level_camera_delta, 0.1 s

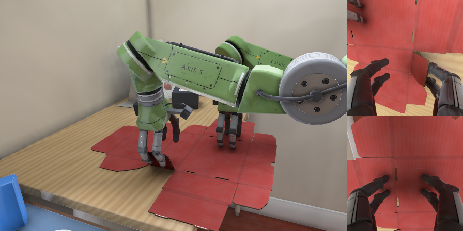R 161 339 703, 1 100 -1, -39 -1 -92, 69, tips 19 -42 146, 18 42 147, -18 43 146, -18 -43 146. L -37 302 575, 11 96 27, -37 30 -88, 70, tips 18 43 146, 18 -43 147, -18 -43 147, -18 42 147. Base. Camera 357, -1 35 94, 100 3 0

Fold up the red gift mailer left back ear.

R502509500500500499504t500499500i500503501m500500501r500501501 L512491532493500503499t500499500i500500500m500500500r500500500 B500500500
